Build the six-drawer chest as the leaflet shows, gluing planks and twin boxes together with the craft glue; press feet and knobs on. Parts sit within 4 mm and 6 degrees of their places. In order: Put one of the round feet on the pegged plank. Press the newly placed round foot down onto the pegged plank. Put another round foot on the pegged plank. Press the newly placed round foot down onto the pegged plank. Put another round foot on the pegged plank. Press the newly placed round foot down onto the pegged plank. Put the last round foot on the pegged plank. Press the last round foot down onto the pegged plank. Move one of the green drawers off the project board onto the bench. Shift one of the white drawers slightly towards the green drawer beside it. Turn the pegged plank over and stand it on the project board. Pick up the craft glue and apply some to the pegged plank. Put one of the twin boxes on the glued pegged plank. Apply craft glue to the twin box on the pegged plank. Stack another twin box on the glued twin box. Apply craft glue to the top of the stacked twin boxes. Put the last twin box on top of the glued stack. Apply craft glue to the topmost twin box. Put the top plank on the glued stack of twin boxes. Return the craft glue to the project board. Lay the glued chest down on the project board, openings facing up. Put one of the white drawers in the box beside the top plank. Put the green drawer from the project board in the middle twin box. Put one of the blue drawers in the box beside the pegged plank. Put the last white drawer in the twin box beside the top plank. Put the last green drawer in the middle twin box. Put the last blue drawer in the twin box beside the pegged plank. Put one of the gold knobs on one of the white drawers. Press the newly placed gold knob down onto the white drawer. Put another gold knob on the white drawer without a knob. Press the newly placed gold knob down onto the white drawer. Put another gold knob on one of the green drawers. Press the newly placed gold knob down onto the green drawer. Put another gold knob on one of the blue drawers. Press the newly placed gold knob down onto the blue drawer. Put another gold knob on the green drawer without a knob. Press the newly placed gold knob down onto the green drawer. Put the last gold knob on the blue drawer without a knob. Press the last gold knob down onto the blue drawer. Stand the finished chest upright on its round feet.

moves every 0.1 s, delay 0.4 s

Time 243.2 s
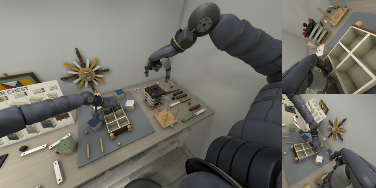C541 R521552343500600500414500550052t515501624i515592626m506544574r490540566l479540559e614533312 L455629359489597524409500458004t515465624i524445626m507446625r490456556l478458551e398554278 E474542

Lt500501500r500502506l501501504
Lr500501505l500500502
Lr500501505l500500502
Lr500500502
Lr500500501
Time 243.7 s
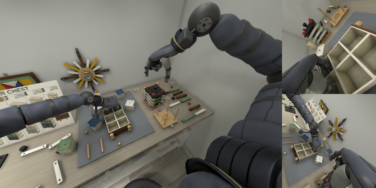C541 R521552343500600500414500550052t515501624i515592626m506544574r490540566l479540559e614533312 L455629359489597524409500458022t515472624i524435625m507434625r490458560l478460554e398554278 E474542

Ll501500502
Rt500502500i500499500
R492505502500501500500 L501491498
R482511504500502500500t500507500i500493500m500500499r500500499l500500499 L502480495
R469519507500503500500t500503500i500497500m500499500r500501500l500499500 L500471490499498500500
R458526509500504500500t500507500i500495500r500500499 L496468485499496499500
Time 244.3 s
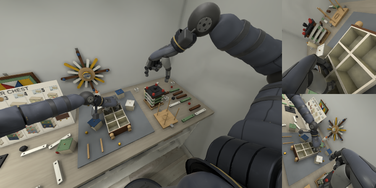C541 R521552343500600500414500550052t515501624i515592626m506544574r490540566l479540559e614533312 L455629359489597524409500458023t515473624i524434626m507434625r490460566l479461558e398554278 E474542

R451530511501505500500t500499500i500501500m500500501r500500501l500500501 L487464477498492498500e483464478
R449532512501505501500e460483525 L477462467497488497500e478458467
R449532511501505501500 L472460461497485496500
R449531510501506501500 L471459459497483496500
R449531511500506501500 L470459459497483496500
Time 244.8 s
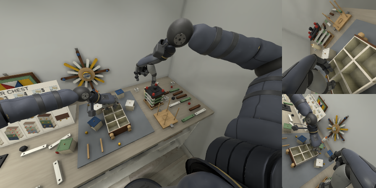C541 R506561347500600500416500555042t516508624i515587626m506543574r490540566l479539559e606529318 L454616354489597522411500454023t515473624i524434626m507434625r490460566l479460559e394545275 E474542

R449531513500506501500 L470460460496483496500e482473446
R449532513501505501500 L470460460496483496500e486478445
R450532512501505501500 L470459460496483497500e487485443
R450531512501506501500 L470459459496483497500e489493443
R449531512501506501500 L469459459496483496500e491499443
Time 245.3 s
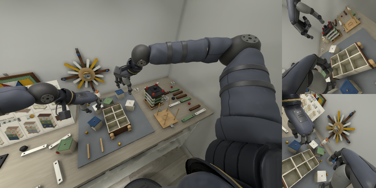C541 R481577353500600500422500562046t516505624i515588626m506544575r490540567l478539560e581523332 L441597336490598516426503432023t515473624i524434626m507434625r490460566l479460559e382525252 E474542

R449531512501506501500 L469459460496484496500e494503445
R449531513501505501500 L469459460496484496500
R451531512501505501500e446522496 L471461461496484497500e495519457
R454529511501505501500e448522492 L472462462496484497500
R464522510501505501500 L476469469497487497500
